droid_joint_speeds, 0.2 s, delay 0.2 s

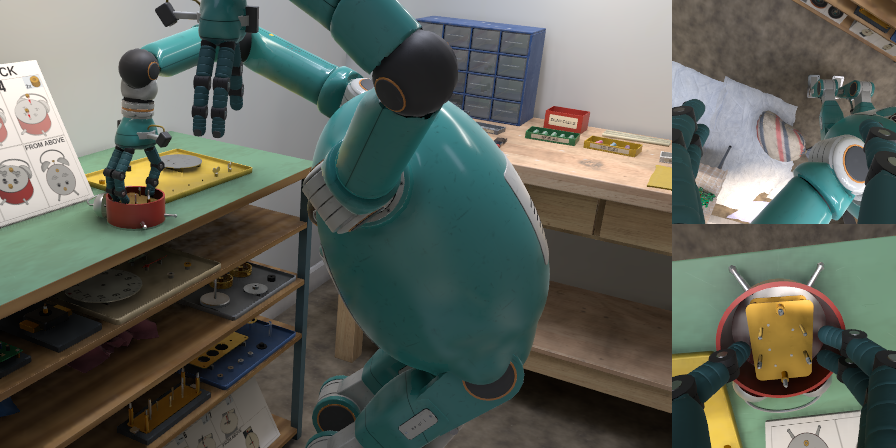R joints 135 54 -90 98 108 -79 7, 518 -51 58, 3 7 -100, 43 90 8, 58, tips 0 -38 146, 12 37 147, -12 37 147. L joints 78 145 -8 107 -31 115 -63, 248 362 328, 0 0 -100, 0 -100 0, 126, tips 0 75 145, 12 -74 147, -12 -74 147. Torso joints 327. Base. Camera 14 1334 559, 8 -93 -36, -99 -11 6

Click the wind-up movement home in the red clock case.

[-0.02, -0.01, -0.01, 0.01, -0.02, 0.02, 0.01, 0.54, 0.000, 0.000, 0.000, 0.000, 0.000, 0.000, 0.000, 0.000, 0.000, 0.00, 0.00, 0.00, 0.00, 0.00, 0.00, 0.00, 0.00, 0.000, 0.000, 0.000, 0.000, 0.000, 0.000, 0.000, 0.000, 0.000, 0.000, 0.000, 0.000, 0.00]
